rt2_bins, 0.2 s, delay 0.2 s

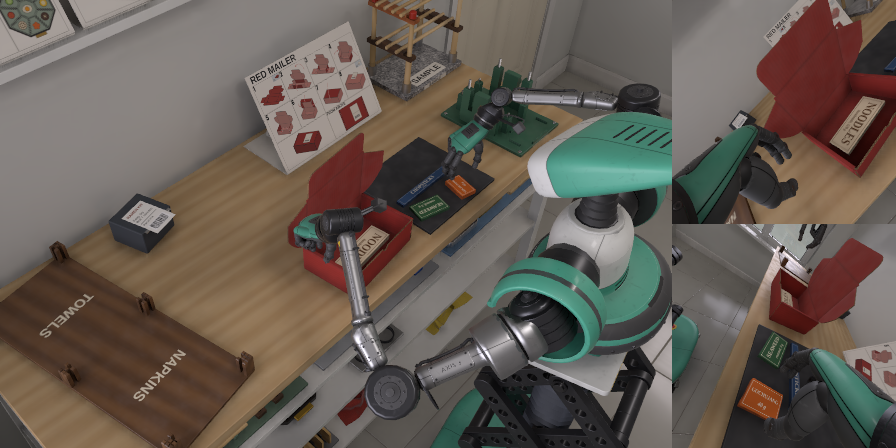R 435 -361 84, 0 -1 -100, 46 89 0, 67, tips 15 6 125, 24 88 125, 6 88 125, -10 40 66, -21 39 59. L 528 193 201, 1 -1 -100, -92 40 -1, 28, tips 15 -25 124, 24 -69 125, 7 -68 125, -10 -40 66, -21 -39 60. Base. Camera -58 1030 1330, 38 -59 -71, -84 -55 0

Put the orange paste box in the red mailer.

0 128 128 113 128 129 132 74 128 128 128 128 128 128 128 128 128 128 128 128 128 128 128 128 128 128 128 128 128 180 128 128 128 128 128 128 128 128 128 128 128 128 128 128 128 128 128 128
